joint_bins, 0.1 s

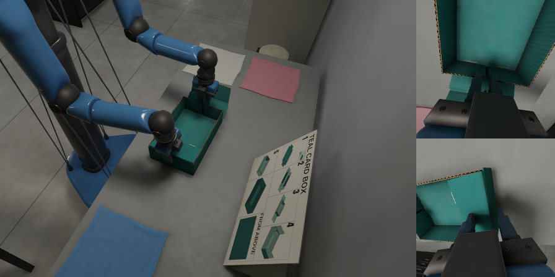R joints -2 4 94 13 -97 8, 464 -151 87, 1 23 -97, -7 -97 -23, 50. L joints -12 9 88 0 -97 -82, 485 130 80, 0 0 -100, -100 7 0, 20. Torso joints 788. Base. Camera 721 -658 934, -15 58 -80, 94 33 6

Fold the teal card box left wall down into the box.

123 128 127 121 130 132 136 128 128 128 128 128 128 56 128 128 128 128
